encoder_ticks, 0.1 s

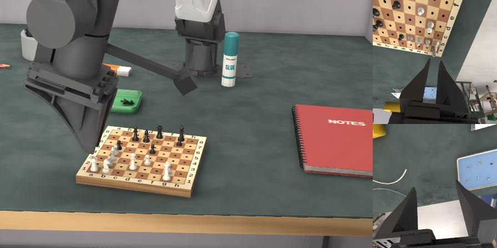R joints 1 27 72 83 89 2, 398 -293 120, -3 2 -100, 3 100 1, 75. L joints 21 39 65 72 75 -80, 476 140 55, -4 -25 -97, 98 -19 1, 19. Camera 1183 220 423, -90 5 -43, 3 100 5
2054,2350,2872,2989,3062,2072,75,2286,2497,2791,2867,2907,1143,19

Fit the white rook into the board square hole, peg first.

2054,2350,2872,2989,3062,2072,75,2286,2497,2819,2840,2911,1143,19
